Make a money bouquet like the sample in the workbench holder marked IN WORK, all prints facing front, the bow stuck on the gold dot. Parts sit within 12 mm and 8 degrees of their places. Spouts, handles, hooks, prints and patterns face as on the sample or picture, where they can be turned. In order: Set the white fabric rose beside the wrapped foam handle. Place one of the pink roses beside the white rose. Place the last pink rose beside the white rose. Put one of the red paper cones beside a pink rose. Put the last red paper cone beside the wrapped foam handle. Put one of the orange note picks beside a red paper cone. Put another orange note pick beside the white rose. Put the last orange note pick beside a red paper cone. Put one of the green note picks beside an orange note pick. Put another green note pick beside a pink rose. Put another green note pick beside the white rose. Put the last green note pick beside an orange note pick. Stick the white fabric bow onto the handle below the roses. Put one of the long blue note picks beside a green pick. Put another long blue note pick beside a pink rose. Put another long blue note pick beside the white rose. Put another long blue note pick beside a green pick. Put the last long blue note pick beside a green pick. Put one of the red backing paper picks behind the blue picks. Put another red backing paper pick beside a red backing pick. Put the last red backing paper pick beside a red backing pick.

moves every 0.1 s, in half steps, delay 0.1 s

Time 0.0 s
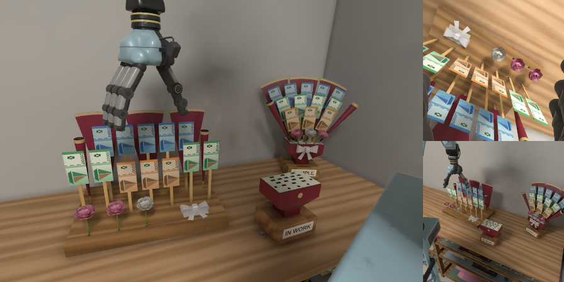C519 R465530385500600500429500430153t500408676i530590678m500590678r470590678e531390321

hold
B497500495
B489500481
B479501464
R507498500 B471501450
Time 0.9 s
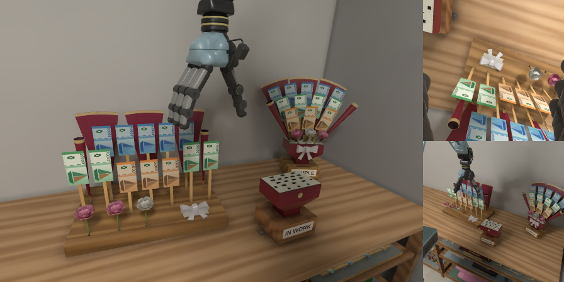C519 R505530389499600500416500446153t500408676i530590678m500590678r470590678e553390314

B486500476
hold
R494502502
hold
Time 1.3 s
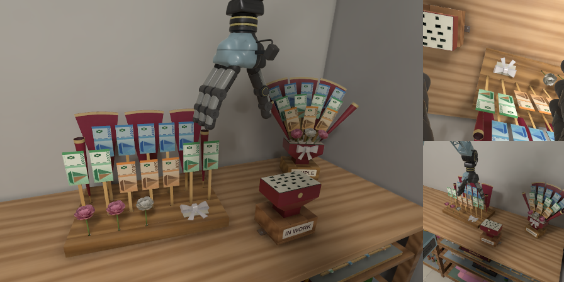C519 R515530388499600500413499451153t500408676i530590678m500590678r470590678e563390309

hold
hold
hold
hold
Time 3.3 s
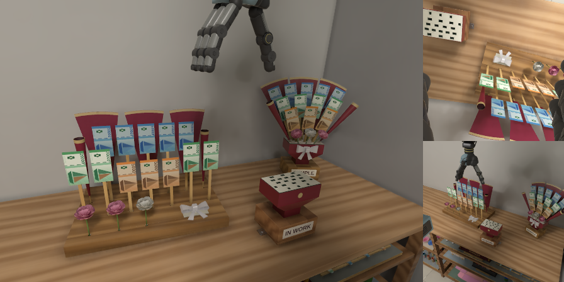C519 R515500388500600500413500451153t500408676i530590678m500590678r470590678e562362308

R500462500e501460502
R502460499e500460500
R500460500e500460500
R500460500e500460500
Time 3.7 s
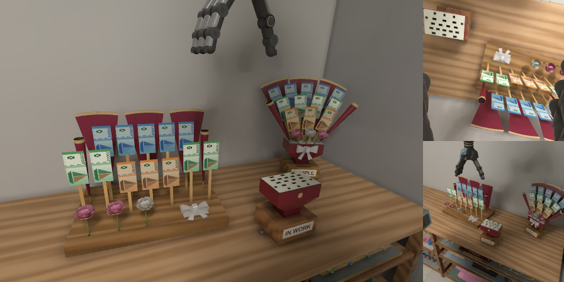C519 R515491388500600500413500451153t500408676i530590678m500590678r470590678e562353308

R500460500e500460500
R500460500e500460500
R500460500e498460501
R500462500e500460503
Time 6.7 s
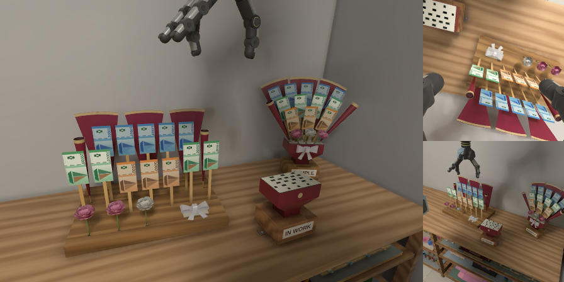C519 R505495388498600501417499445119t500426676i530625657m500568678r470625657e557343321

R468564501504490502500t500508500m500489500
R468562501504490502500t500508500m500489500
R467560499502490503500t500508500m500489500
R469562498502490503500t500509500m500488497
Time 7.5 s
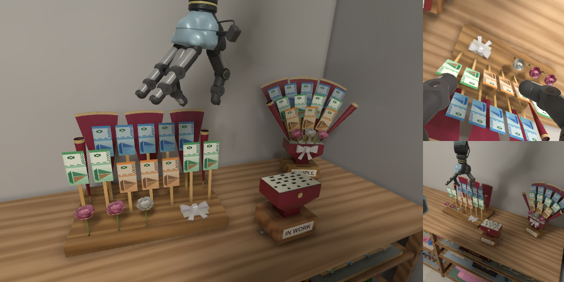C519 R491523387494600503426498432076t500444676i530625657m500542673r470625657e546358338

R468562501503488505500t500510495
R469562498502488503500t500510490
R469562498504488502500t500504500i500499501m500495498r500499501
R467562499505488504500t500498503i500500499m500501500r500500499
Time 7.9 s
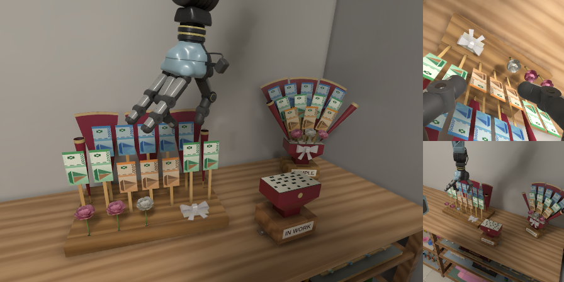C519 R484537387492600504433497426061t500456670i530625657m500539669r470625657e539368345

R467562499503488505500t500502496
R470562499502488503500t500506496i500499500m500495499r500499500
R470562499502486503500t500501497i500504496m500502501r500504496
R466562497502486503500t500500497i500505496m500502500r500505496
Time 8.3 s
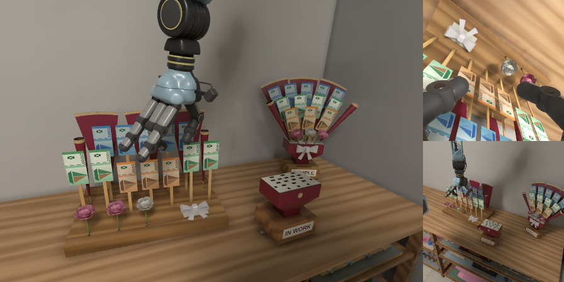C519 R478549387489599505439497421057t500458670i530620661m500538668r470620661e531379351

R469562498503488505500i500505496r500505496
R470562499503488505500i500505496r500505496
R470562499502488503500i500502498r500502498
R470562499504488502500i500501499r500501499
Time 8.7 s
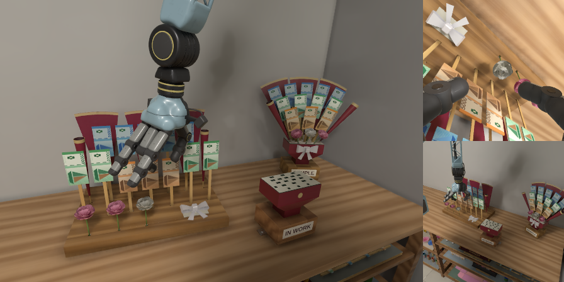C519 R470565387486599505449497414059t500458667i530624658m500540668r470624658e524391356

R468562501505488504500
R469560498503488505500
R474556499502490503500
R480548500502492503500
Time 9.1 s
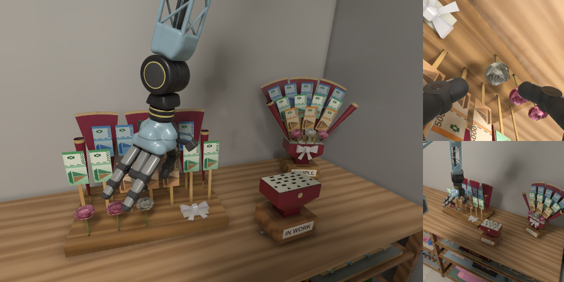C519 R463578386483598505457498410059t500458666i530625657m500540668r470625657e518403359

R482540498502492503500
R486530500501494502500
R493522500
R497512502501498502500
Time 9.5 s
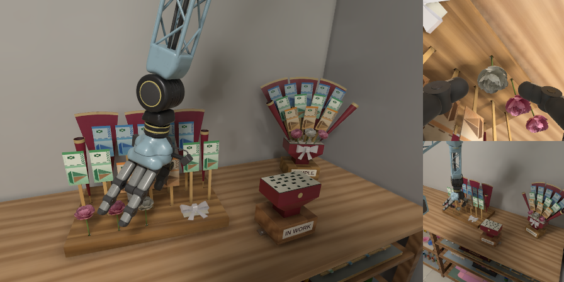C519 R460586386482598505461498408059t500458666i530625657m500540668r470625657e514412361

hold
R500500500
hold
hold
R497512500
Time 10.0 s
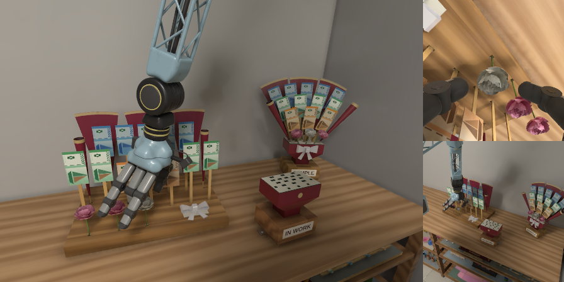C519 R459588387481598506462498408059t500458666i530625657m500540668r470625657e514414361

R494530502
R492542503
R490544503
R491544501500502500500
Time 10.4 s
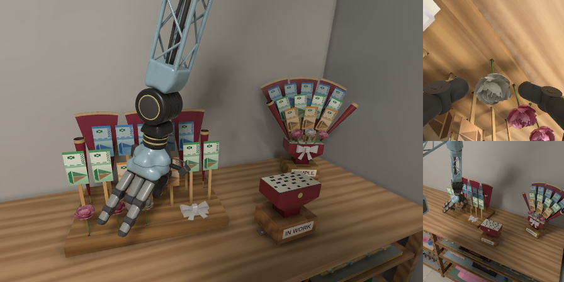C519 R458594387481598505462498408059t500458666i530625657m500540668r470625657e512419362

R491546501t500500499m500499499
R492542503t500504494m500496494
R492536503t500505492m500495492
R494524502m500495494
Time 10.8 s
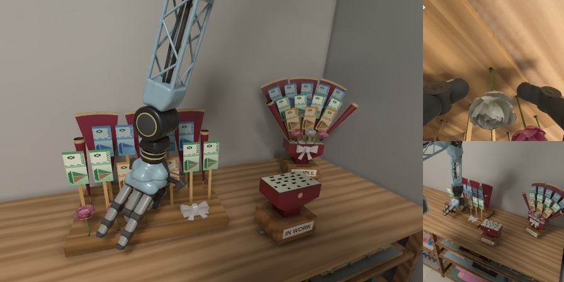C519 R456604388481598505461498408053t500460663i530625657m500537664r470625657e510429362

Rm500495497
Rm500496499
Rt500501500m500495500
Rt500502500m500495500
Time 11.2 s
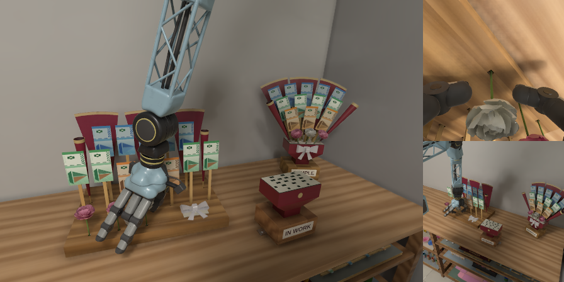C519 R455606388481598506461498408045t500463657i530625657m500531660r470625657e509432362

Rt500503501m500495500
Rt500503501m500495500
Rt500503500m500495500
Rt500506500m500495500
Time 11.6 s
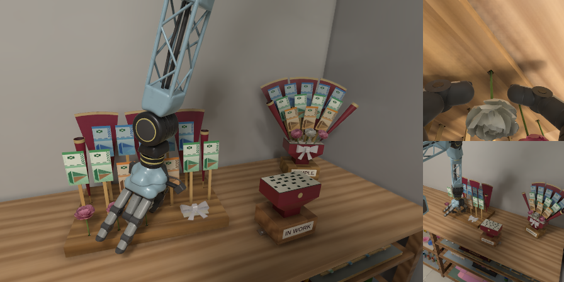C519 R455606388481598506461498408036t500466658i530625657m500525660r470625657e509432362

Rt500506500m500495500
Rt500505500m500495500
Rt500504500m500495500
Rt500504500m500495500
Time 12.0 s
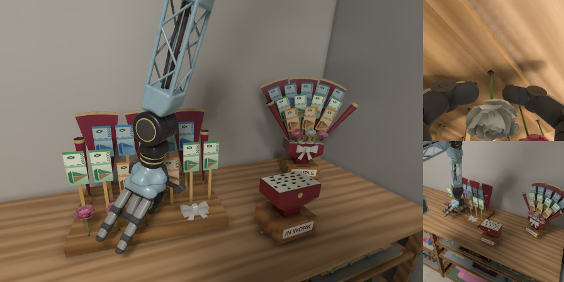C519 R455606388481598506461498408024t500472658i530625657m500519660r470625657e509432362

Rt500505500m500495500
Rt500505499m500495500
Rt500505499m500495500
Rt500505500m500495500
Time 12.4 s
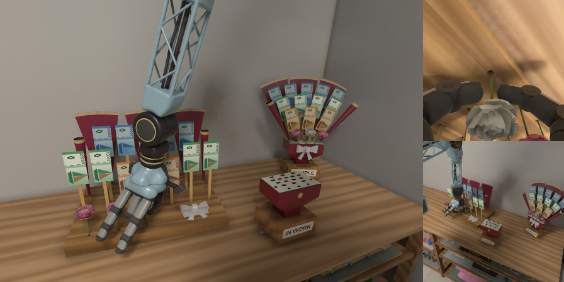C519 R455606388481598506461498408014t500477658i530625657m500513660r470625657e509432362

Rt500505500m500495500
Rt500505500m500495500
Rt500505500m500497500
Rt500505500
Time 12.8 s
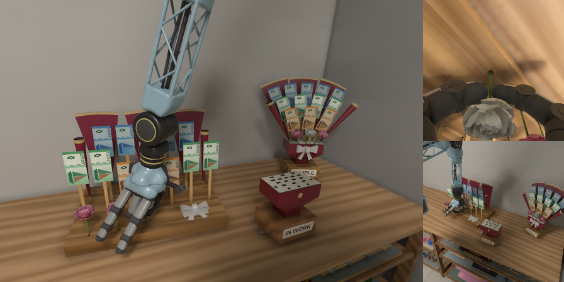C519 R455606388481598506461498408002t500482658i530625657m500508660r470625657e509432362

Rt500501499
Rt500503497i500497502m500492495r500497502
Rt500507495i500493506m500486491r500493506
Rt500510494i500493506m500484489r500493506
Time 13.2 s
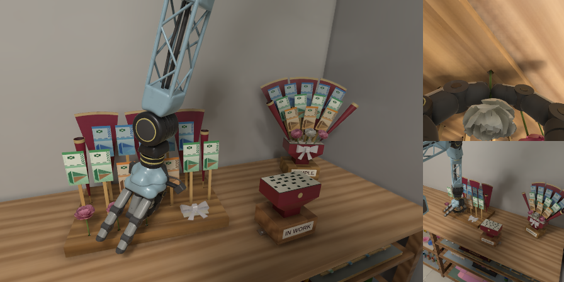C519 R455606388481598506461498408000t500484658i530624658m500507660r470624658e509432362

Rt500509495i500492506m500485491r500492506
Rt500510495i500492506m500485491r500492506
R501484502i500492506r500492506
R501462502i500492505r500492505
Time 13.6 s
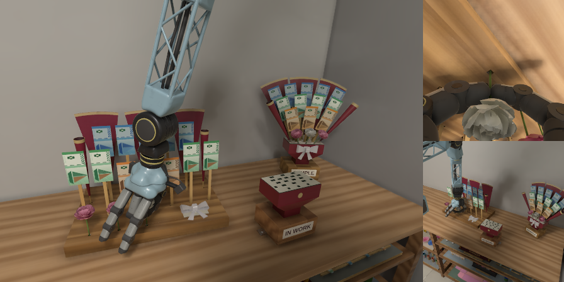C519 R455606388481598505461498408000t500485657i530613666m500505659r470613666e509432362

R500446500t500509495i500492505r500492505
R502444499i500492505m500484490r500492505
R500462500i500492505r500492505
R500486500
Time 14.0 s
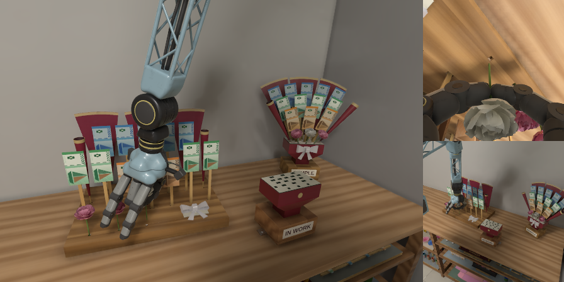C519 R455596388481598506461498408000t500485657i530605672m500505659r470605672e511423361

hold
hold
R507482490500506500500
R520464480501512502500
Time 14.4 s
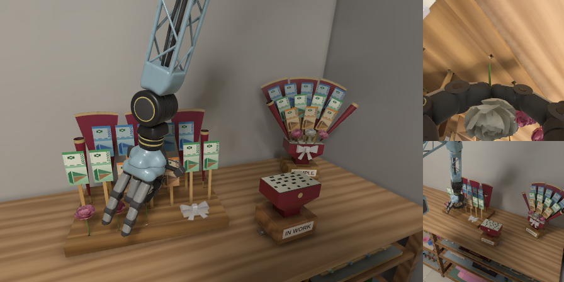C519 R455594387481598506460498408000t500485657i530599675m500505659r470599675e511421361

R537450476502522506500
R555446478500530507500
R566448485500534507500
R569456490501534509500
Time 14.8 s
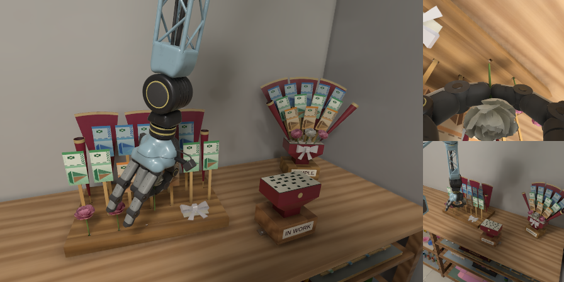C519 R465583383478597510444496417000t500485657i530599675m500505659r470599675e509408356

R567464491501534509500
R568470495500536507500e524462495
R569472500500536507500e533466501
R570472502500534507500e533470501
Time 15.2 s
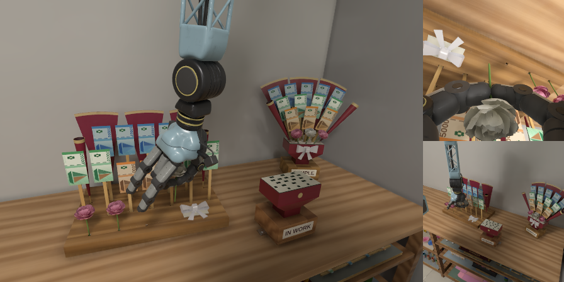C519 R480575382476595518424493435000t500485657i530599675m500505659r470599675e512397353

R570474502500534507500e534472503
R570476502501534509500e535476504
R571478503501536509500
R570480504500536507500
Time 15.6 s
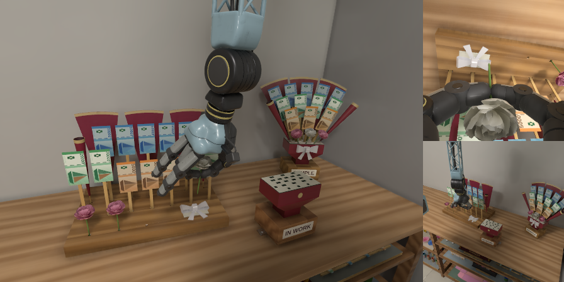C519 R495570383475594525411487457000t500485657i530599675m500505659r470599675e520390353

R569478507500534507500
R570480504501534509500
R571482506501536509500
R571482506501536509500
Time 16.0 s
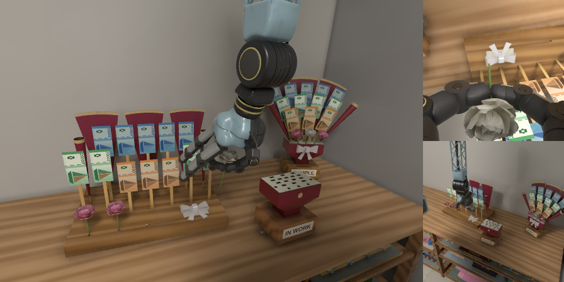C519 R511565384477592532403481483000t500485657i530599675m500505659r470599675e529386355

R569480507501534509500
R569482507501534509500
R570484504500534507500e559488507
R570484504500536507500e560488504
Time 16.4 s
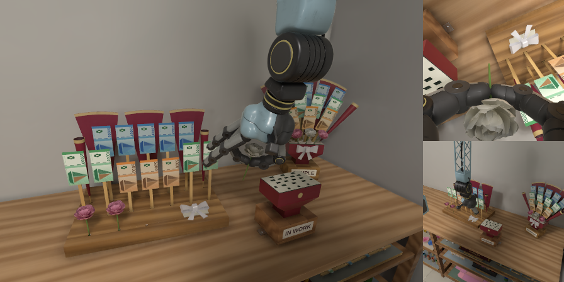C519 R526561386480590539404475509000t500485657i530599675m500505659r470599675e541383357

R571482506501536509500e556488502
R570484504501534509500e554488500
R568486503500534507500e554490500
R568486503500534507500
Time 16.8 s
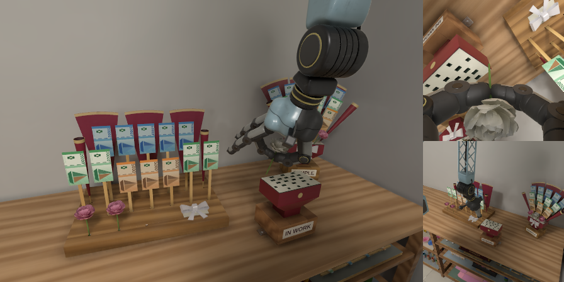C519 R542557387485589544411469534000t500485657i530599675m500505659r470599675e554380358

R568488503501534509500
R567490501501536509500
R562494497502534506500
R557500494502528506500
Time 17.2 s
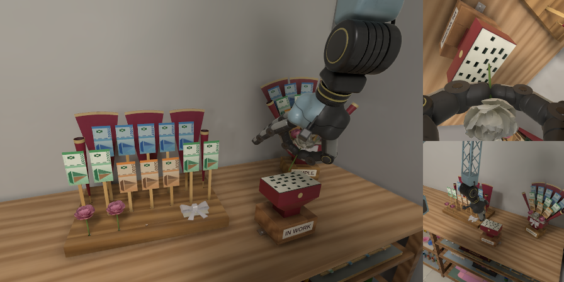C519 R555555388491588547424463553000t500485657i530599675m500505659r470599675e567378357

R542506490501520504500
R529510489500514503500
R513508493501508502500
hold
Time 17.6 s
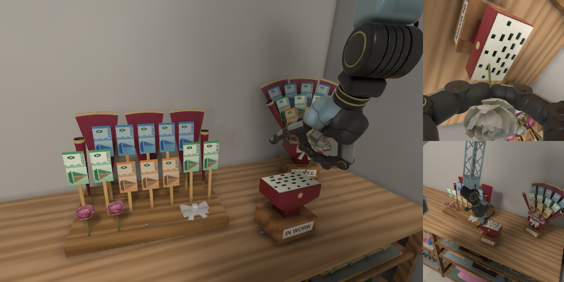C519 R565556386496587549435460565000t500485657i530599675m500505659r470599675e573380358

hold
hold
R500512507
R502524513
R502530516
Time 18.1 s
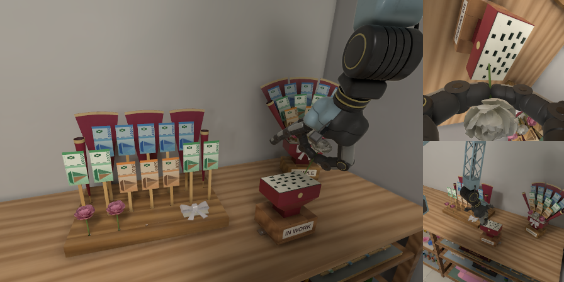C519 R565557386496587549436460565000t500485657i530599675m500505659r470599675e574382359

R502530516
R500528514
R499526513
R499516508
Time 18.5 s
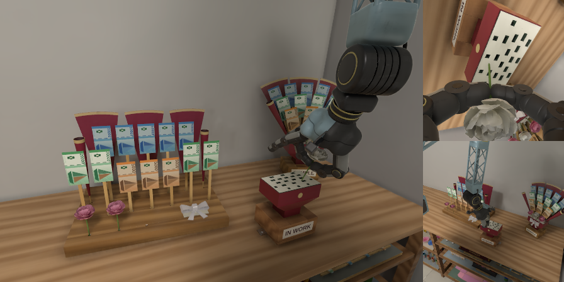C519 R565563389496587549436460565000t500485657i530599675m500505659r470599675e574388363

R500504503
hold
hold
hold
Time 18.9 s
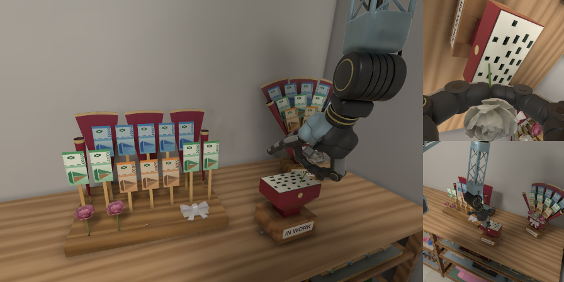C519 R565566391496587549436460565000t500485657i530599675m500505659r470599675e574390364

R499504498
R498508497
R497510500
R498510501
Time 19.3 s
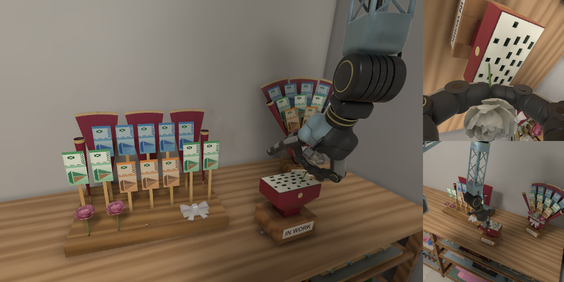C519 R565567390496587549436460565000t500485657i530599675m500505659r470599675e574391364

R498510501
R498510504
R499510506
R501510504498498501500e517510503
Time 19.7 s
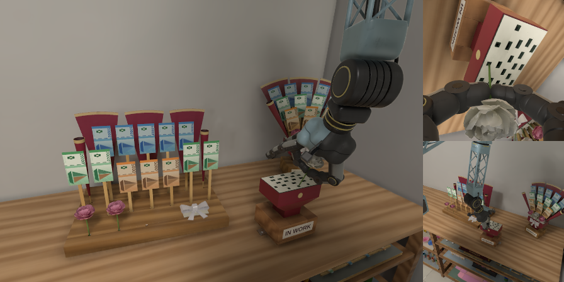C519 R565569391496587549436460565000t500485657i530599675m500505659r470599675e573393366

R500512503500498503500
R501514504500500503500
R499514506500500503500
R496514505
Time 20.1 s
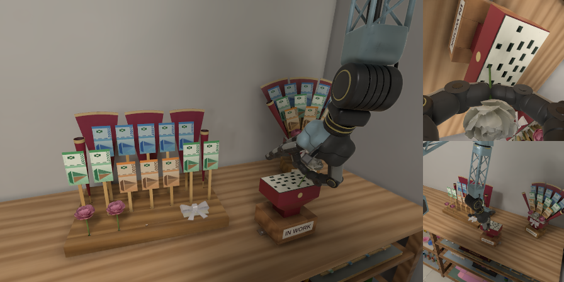C519 R565571392494587549436459565000t500485657i530599675m500505659r470599675e576395366

R499514506
R499512506
R496512505
R496514505
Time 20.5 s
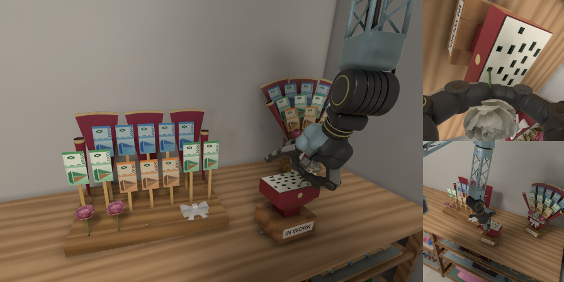C519 R565573393494587549436459565000t500485657i530599675m500505659r470599675e577398367

R498514504
R498514504
R496514505
R496512505
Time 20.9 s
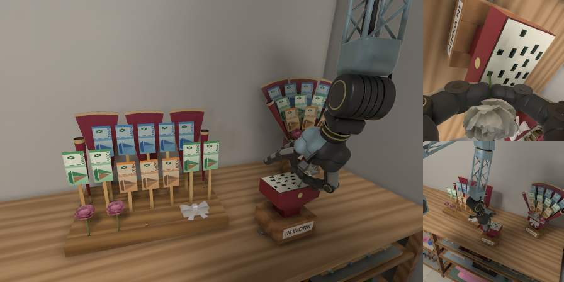C519 R564575393494587549436459565000t500486657i530599675m500505659r470599675e576400368

R498512504
R499514506
R499514506
R496514505
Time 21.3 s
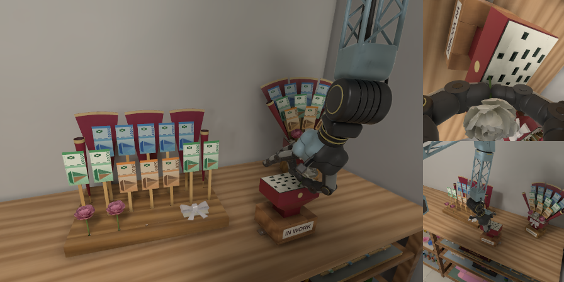C519 R564578394494587549436459565000t500486657i530599675m500505659r470599675e576402369

R496512505
hold
R500508503
hold
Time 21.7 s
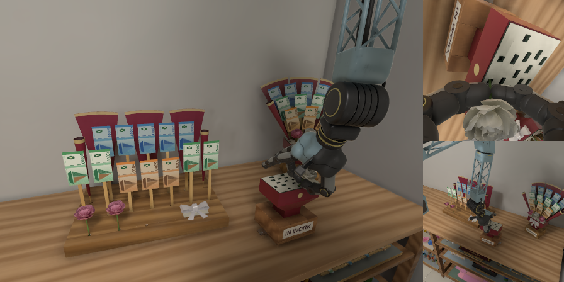C519 R564579395494587549436459565000t500485656i530599675m500505659r470599675e576403370

hold
R500504503t500505498m500489494
R500500500t500501500m500497499
Rt500499500m500500501
Rm500501500
Rt500499500
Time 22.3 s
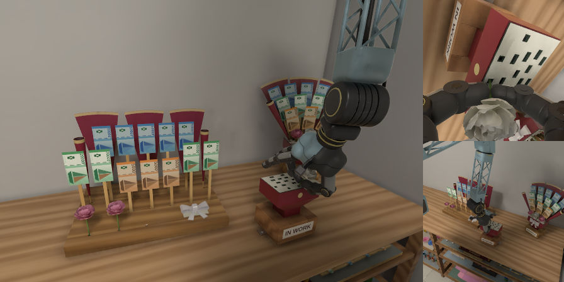C519 R564579394494587549436459565000t500484657i530599675m500507659r470599675e576403369

Rm500501499
Rt500496500m500503500
Rt500491500i500511494m500511500r500511494
Rt500487502i500518488m500516501r500518488
Rt500487503i500517488m500515501r500517489
Rt500488502i500508494m500513501
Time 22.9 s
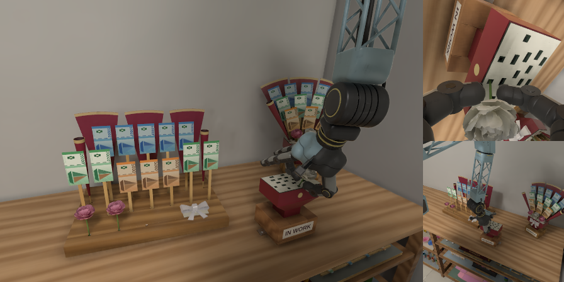C519 R564579395494587549436459565017t500476657i530610669m500516659r470610669e576403370

Rt500489502i500507494m500511500
Rt500489507i500506495m500511503r500508493
Rt500492508i500505496m500509505r500507494
Rt500496504i500506495
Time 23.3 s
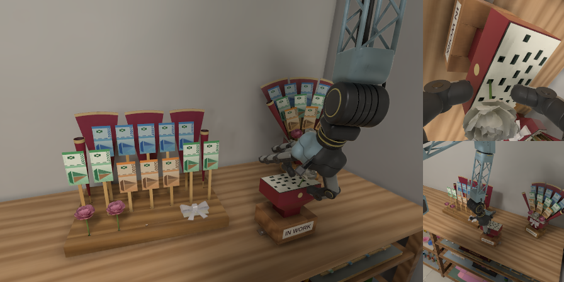C519 R564579395494587549436459565046t500463661i530615665m500532661r470619662e576403370

Rt500499500
Rt500502497i500505496
Ri500505496
Ri500505496
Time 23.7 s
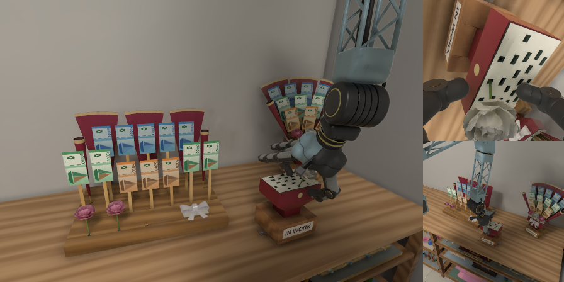C519 R564579395494587549436459565055t500459665i530619662m500537665r470624658e576403370

R502498499t500498501i500503497m500502502
R501490494t500497503m500503504
R502478489m500502503
R505458479
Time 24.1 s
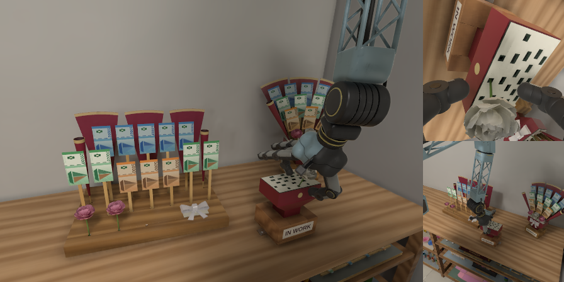C519 R564579394494587549436459565056t500459664i530623658m500539666r470624657e576402369

R506436471
R502416469500496497500
R495408469499488496500e498408450
R473426475499478496500e487422455
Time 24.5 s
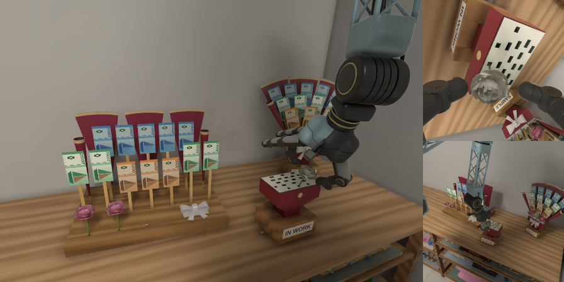C519 R565565389494587549435459564059t500458666i530624657m500540668r470624657e575389363

R452452485500470493500e463450470
R431482493501466492500
R422504497501464492500
R423518496501464492500
